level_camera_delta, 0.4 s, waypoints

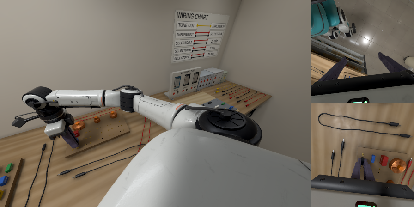R -386 442 298, 0 100 0, -49 0 87, 11. L -324 213 -299, 0 100 0, -43 0 -90, 128. Base. Head -64 35. Camera 1356, 0 57 82, 100 0 0

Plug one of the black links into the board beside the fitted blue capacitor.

R491507495500501500489 L500500500 B500500500 E500500
